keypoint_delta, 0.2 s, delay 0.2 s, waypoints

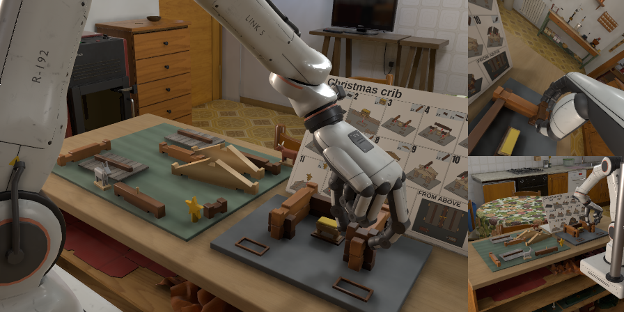R 226 413 650, 1 100 0, 75 0 -66, 44, tips 21 33 176, 34 101 178, 9 97 177, -14 61 79, -31 60 73. Base. Camera 502, 0 39 92, 100 -1 0

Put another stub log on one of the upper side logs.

R499501500497501504505501497t500497500i500503500m500503500r500500500l501499501 B500500500
